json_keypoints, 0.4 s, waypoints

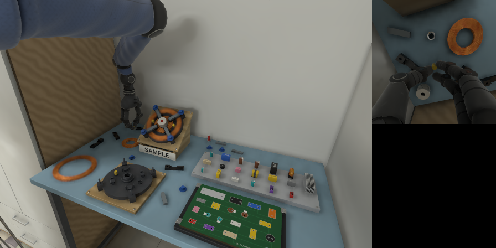R 831 130 54, 0 -1 -100, -99 15 0, 1, tips 0 -13 176, 15 13 178, -15 7 177. Base. Camera 87 -697 583, 76 48 -44, 54 -84 1
{"arm": {"points": [831.5, 130.9, 174.3, 841.3, 128.5, 54.2, 821.0, 131.6, 54.3], "thumb": [0.0, -13.1, 176.1], "index": [15.2, 13.1, 178.3], "middle": [-15.2, 6.8, 176.6]}, "base": [0.0, 0.0, 0.000]}

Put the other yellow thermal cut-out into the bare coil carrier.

{"arm": {"points": [733.8, 72.3, 203.1, 743.4, 68.2, 83.1, 724.4, 61.9, 83.5], "thumb": [0.0, -8.7, 174.8], "index": [15.2, 6.4, 175.5], "middle": [-15.2, 6.7, 176.7]}, "base": [-0.1, 0.2, 0.000]}
